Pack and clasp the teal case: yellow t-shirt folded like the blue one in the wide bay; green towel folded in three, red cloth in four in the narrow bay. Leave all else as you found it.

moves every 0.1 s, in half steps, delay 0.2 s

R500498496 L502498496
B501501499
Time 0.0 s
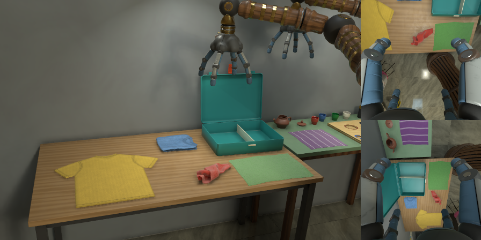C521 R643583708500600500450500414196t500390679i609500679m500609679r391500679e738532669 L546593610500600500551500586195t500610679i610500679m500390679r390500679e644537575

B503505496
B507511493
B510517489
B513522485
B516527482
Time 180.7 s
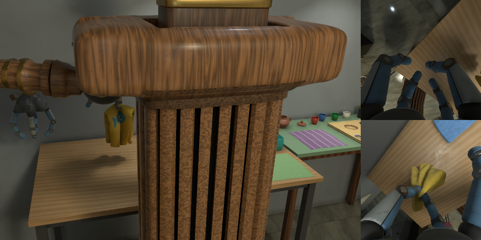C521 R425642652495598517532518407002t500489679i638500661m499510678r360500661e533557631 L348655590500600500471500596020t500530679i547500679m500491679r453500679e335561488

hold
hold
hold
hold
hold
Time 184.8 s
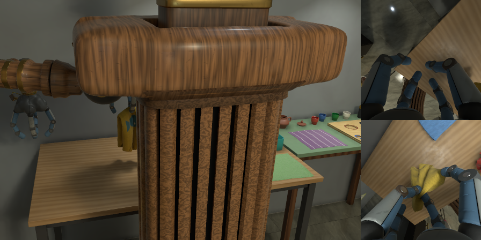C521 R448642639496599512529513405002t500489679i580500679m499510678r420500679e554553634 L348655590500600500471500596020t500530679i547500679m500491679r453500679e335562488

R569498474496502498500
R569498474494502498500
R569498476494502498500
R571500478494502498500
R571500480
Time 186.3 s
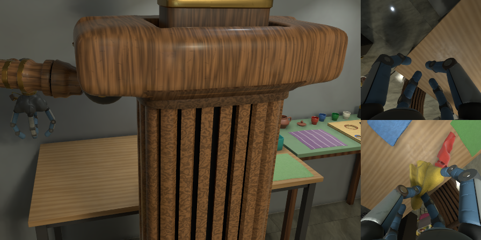C521 R504644625499600502524502403002t500489679i580500679m499510678r420500679e607549624 L348655590500600500471500596020t500530679i547500679m500491679r453500679e335562488

R540502497
R530502497498502498500
R516500496
hold
hold
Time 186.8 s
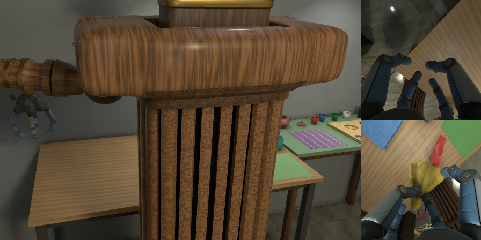C521 R515645624500600500524500403002t500489679i580500679m499510678r420500679e616549620 L348655590500600500471500596020t500530679i547500679m500491679r453500679e335562488

hold
hold
B500497500
B502488500
R506500500 B504477500
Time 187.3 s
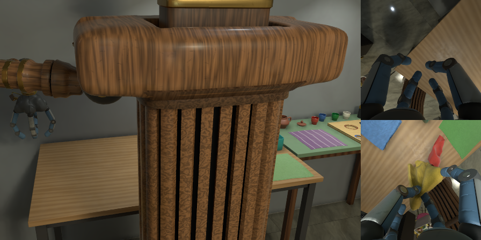C521 R515645624500600500524500403002t500489679i580500679m499510678r420500679e616549620 L348655590500600500471500596020t500530679i547500679m500491679r453500679e335562488

B506466500
R512502502500500502500 B507456500
B508447500
R504498498 L504496498 B509442500
B510439500
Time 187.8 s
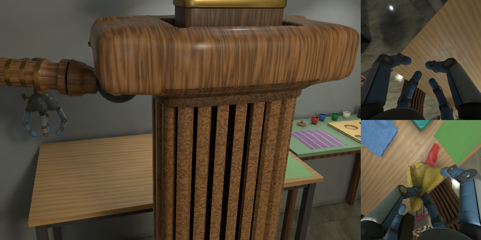C521 R531645632500600500524500403002t500489679i580500679m499510678r420500679e635549629 L363655597500600500471500596020t500530679i547500679m500491679r453500679e354561497

B511437501
R498498498 B511437501
B510439500
B509444500
B508450500
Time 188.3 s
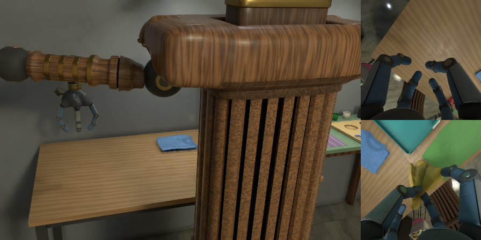C521 R562645647500600500524500403002t500489679i580500679m499510678r420500679e666549645 L395655613500600500471500596020t500530679i547500679m500491679r453500679e385562512

B507458500
L496500496500500498500 B505468500
B503479500
B502490500
hold
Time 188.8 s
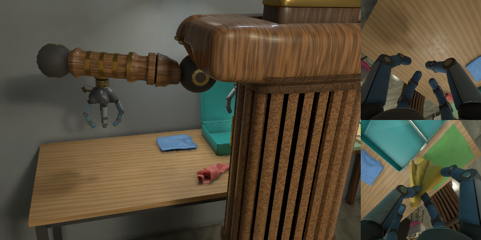C521 R584645658500600500524500403002t500489679i580500679m499510678r420500679e685549654 L417655623500600500471500596020t500530679i547500679m500491679r453500679e404562521

hold
L500500498
hold
hold
hold
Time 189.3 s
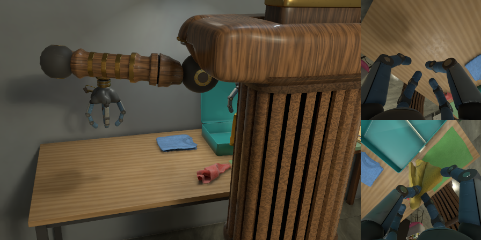C521 R583645658500600500524500403002t500489679i580500679m499510678r420500679e685549655 L417655623501600500471500596020t500530679i547500679m500491679r453500679e404562522

hold
hold
hold
L502498498
hold
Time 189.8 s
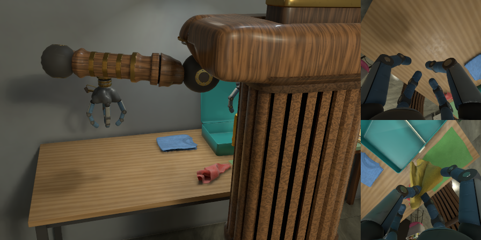C521 R584645659500600500524500403002t500489679i580500679m499510678r420500679e685549655 L417655624500600500471500596020t500530679i547500679m500491679r453500679e405562522

hold
hold
hold
hold
hold
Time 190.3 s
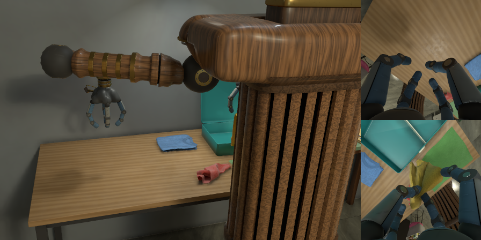C521 R584645659500600500524500403002t500489679i580500679m499510678r420500679e685549655 L417655624500600500471500596020t500530679i547500679m500491679r453500679e405562522

hold
hold
hold
hold
hold
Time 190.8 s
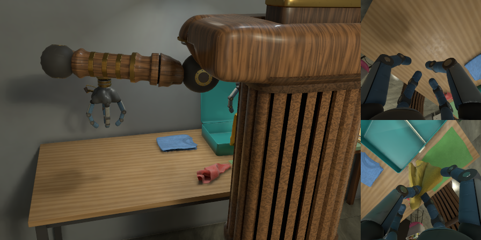C521 R584645659500600500524500403002t500489679i580500679m499510678r420500679e685549655 L417655624500600500471500596020t500530679i547500679m500491679r453500679e405562522

hold
hold
hold
hold
hold
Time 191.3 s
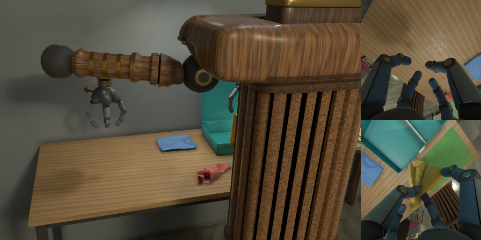C521 R584645659500600500524500403002t500489679i580500679m499510678r420500679e685549655 L417655624500600500471500596020t500530679i547500679m500491679r453500679e405562522

hold
hold
hold
hold
hold
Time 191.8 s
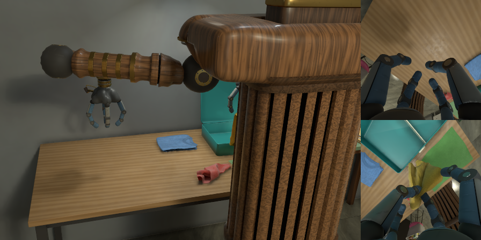C521 R584645659500600500524500403002t500489679i580500679m499510678r420500679e685549655 L417655624500600500471500596020t500530679i547500679m500491679r453500679e405562522

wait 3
R502504504
R502510510
R502514514
R500518518
R497522524
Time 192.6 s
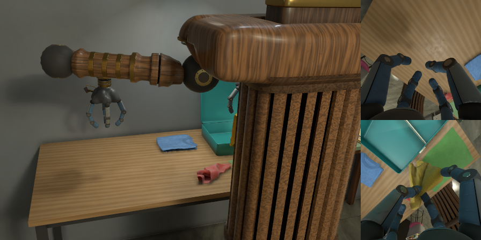C521 R584647660500600500524500403002t500489679i580500679m499510678r420500679e685550655 L417655624500600500471500596020t500530679i547500679m500491679r453500679e405562522

R497524530
R497524534
R497526534
R495524534
R495522536
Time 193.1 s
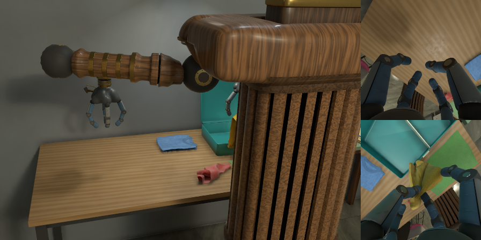C521 R582654669500600500524500403002t500489679i580500679m499510678r420500679e682555657 L417655624500600500471500596020t500530679i547500679m500491679r453500679e405562522

R495520538
R495518540
R493516540
R493514540
R495514540
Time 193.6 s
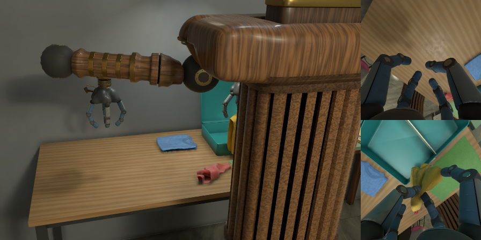C521 R580660679500600500524500403002t500489679i580500679m499510678r420500679e678560660 L417655624500600500471500596020t500530679i547500679m500491679r453500679e405562522

R495516540
R493518540
R493518540
R495518540
R493520538
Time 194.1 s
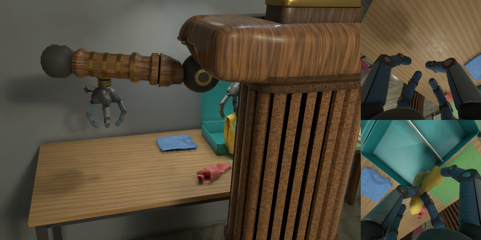C521 R577664691500600500524500403002t500489679i580500679m499510678r420500679e673564662 L417655624500600500471500596020t500530679i547500679m500491679r453500679e405562522

R493520536
R495520538
R493520536
R493520534
R495516528
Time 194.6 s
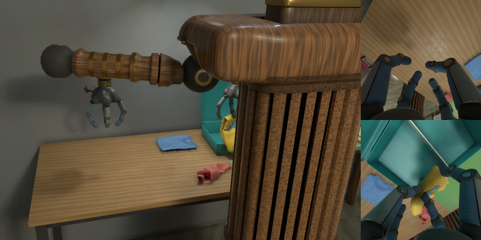C521 R575670702500600500524500403002t500489679i580500679m499510678r420500679e667569665 L417655624500600500471500596020t500530679i547500679m500491679r453500679e405562522

R497512524
R500510518
R500508512
R500504504
R502500500
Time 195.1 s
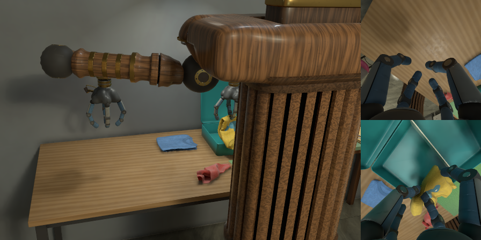C521 R573675709500600500524500403002t500489679i580500679m499510678r420500679e663572666 L417655624500600500471500596020t500530679i547500679m500491679r453500679e405562522

hold
hold
hold
hold
hold
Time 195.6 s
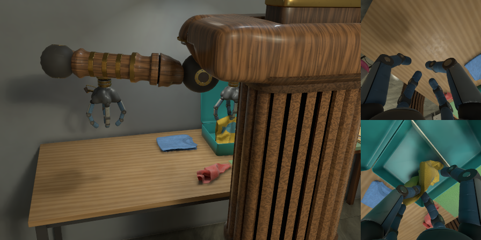C521 R573675710500600500524500403002t500489679i580500679m499510678r420500679e662572666 L417655624500600500471500596020t500530679i547500679m500491679r453500679e405562522

hold
hold
hold
hold
hold
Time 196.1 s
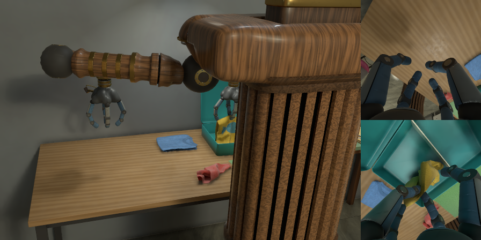C521 R573675710500600500524500403002t500489679i580500679m499510678r420500679e663572666 L417655624500600500471500596020t500530679i547500679m500491679r453500679e405562522

hold
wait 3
R502502504
R500506510
R498512516
R495516522
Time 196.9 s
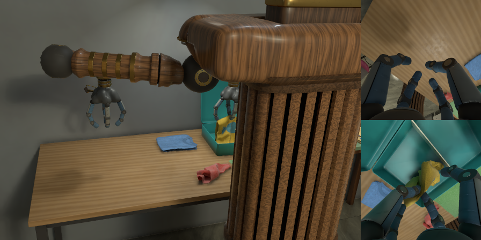C521 R573676711500600500524500403002t500489679i580500679m499510678r420500679e662573666 L417655624500600500471500596020t500530679i547500679m500491679r453500679e405562522

R495520526
R495522528
R495522528
R495522526
R495524524
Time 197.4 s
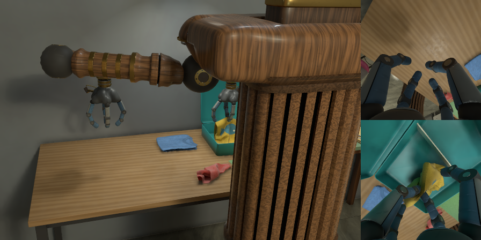C521 R571682718500600500524500403002t500489679i580500679m499510678r420500679e656577667 L417655624500600500471500596020t500530679i547500679m500491679r453500679e405562522

R495526524
R495526524
R495526524
R497528524
R497528522
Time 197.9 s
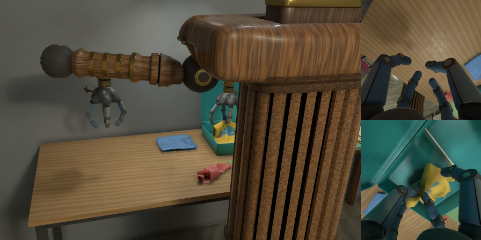C521 R568691726500600500524500403002t500489679i580500679m499510678r420500679e649583668 L417655624500600500471500596020t500530679i547500679m500491679r453500679e405562522

R497528520
R497530520
R498528518
R500524516
R500518510
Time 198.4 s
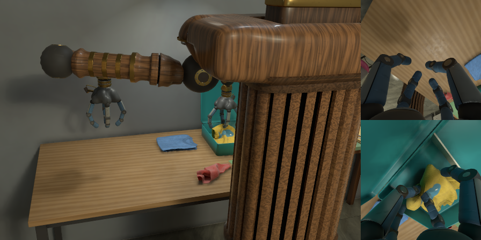C521 R567698732500600500524500403002t500489679i580500679m499510678r420500679e641589668 L417655624500600500471500596020t500530679i547500679m500491679r453500679e405562522

R502512506
R502506502
hold
hold
hold
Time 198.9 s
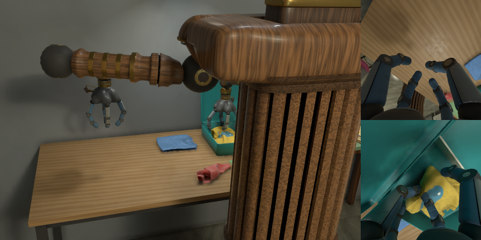C521 R567702734500600500524500403002t500489679i580500679m499510678r420500679e638592667 L417655624500600500471500596020t500530679i547500679m500491679r453500679e405562522

R502502500502500502500
R500508502504500502500
R498514502506500502500
R498516504506500502500
R500516504506500502500
R500516502508500502500
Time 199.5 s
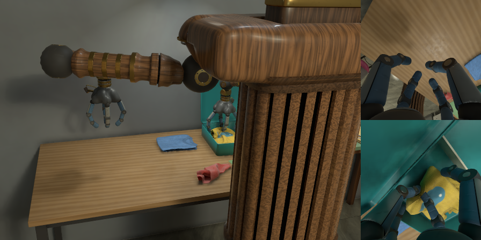C521 R566705735499600504524504403002t500489679i580500679m499510678r420500679e639593667 L417655624500600500471500596020t500530679i547500679m500491679r453500679e405562522

R500514502
R500510502504500502500
R500504500504500502500
hold
hold
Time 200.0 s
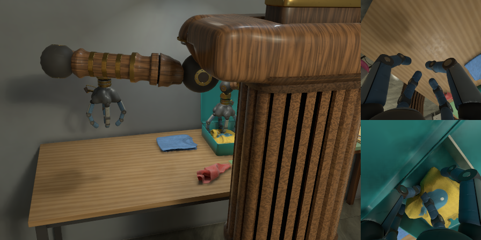C521 R565708736497600508524508403002t500489679i580500679m499510678r420500679e639595667 L417655624500600500471500596020t500530679i547500679m500491679r453500679e405562522

hold
Rt500499500m501507501
hold
Rm501507501
Rm500507500
Rm500507500
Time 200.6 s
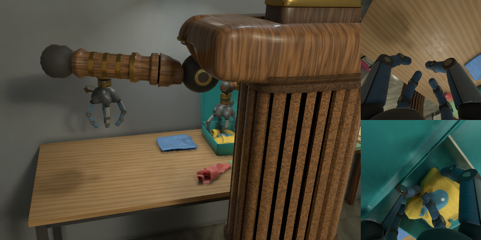C521 R565708736497600508524509403009t500488679i580500679m500516678r420500679e639595667 L417655624500600500471500596020t500530679i547500679m500491679r453500679e405562522

Rm500507500
Rm500507500
Rm500507500
Rm500508500
Rm500509501
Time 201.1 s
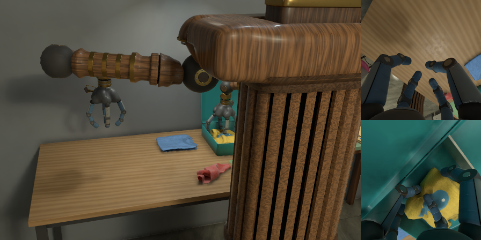C521 R565708736497600508524509403018t500488679i580500679m500525678r420500679e639595667 L417655624500600500471500596020t500530679i547500679m500491679r453500679e405562522

Rm500510501
hold
hold
hold
hold
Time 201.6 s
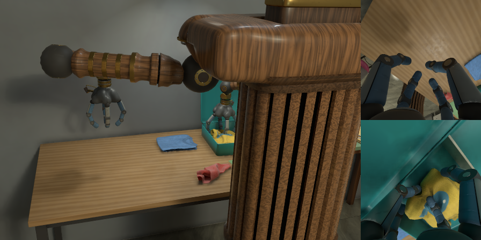C521 R565708736497600508524509403029t500488679i580500679m500537678r420500679e639595667 L417655624500600500471500596020t500530679i547500679m500491679r453500679e405562522

hold
R502486502
R502472504
R502458504
R502450502
R506440496498500498500
R510430488
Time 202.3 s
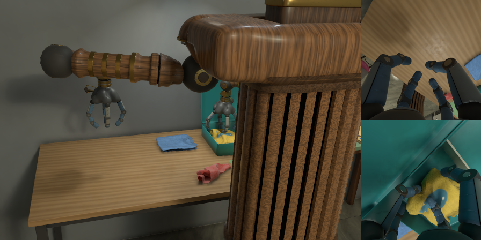C521 R565701737497600509524509403030t500488679i580500679m500537678r420500679e641590667 L417655624500600500471500596020t500530679i547500679m500491679r453500679e405562522

R519428476498500500500
R529428469496500500500
R535434463
R539440459496500500500
R541450455494500500500
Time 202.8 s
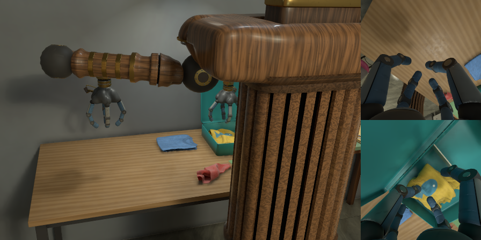C521 R570683732498600507524508403030t500488679i580500679m500537678r420500679e653577668 L417655624500600500471500596020t500530679i547500679m500491679r453500679e405562522

R539458457
R541464457496500500500
R545466455496500498500e546482485
R547466453496500498500
R549468451496500500500
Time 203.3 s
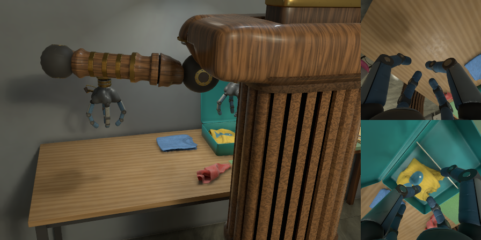C521 R581671720499600505524505403030t500488679i580500679m500537678r420500679e669568664 L417655624500600500471500596020t500530679i547500679m500491679r453500679e405562522

R553470449496500500500
R555474447494500500500
R557480446
R559484446496500498500
R555488449
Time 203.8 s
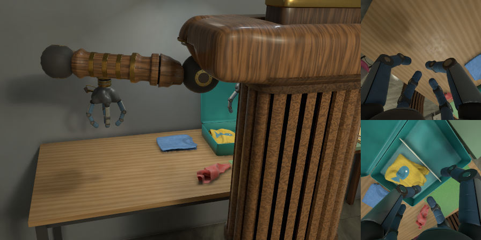C521 R596662705499600502524503403030t500488679i580500679m500537678r420500679e685561656 L417655624500600500471500596020t500530679i547500679m500491679r453500679e405562522

R547492455496500500500
R537496465
R529498475
R516500486
hold
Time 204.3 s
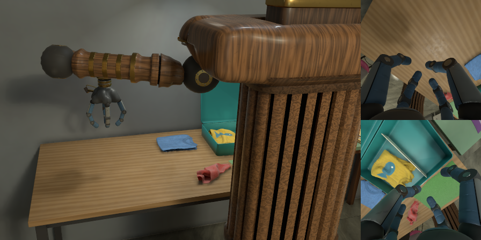C521 R607660695499600501524501403030t500488679i580500679m500537678r420500679e697558649 L417655624500600500471500596020t500530679i547500679m500491679r453500679e405562522

hold
hold
L516498498500502500500
L530500497500506500500
L544502497500510500500
